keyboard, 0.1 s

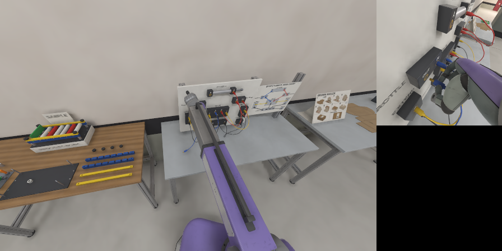R 70 608 794, -24 89 39, 94 11 33, 0, tips 19 36 103, 19 60 105, 7 33 70, -8 29 64, -17 31 56. Base. Camera 920, 0 70 72, 100 0 0

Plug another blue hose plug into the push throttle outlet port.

> a1 w2
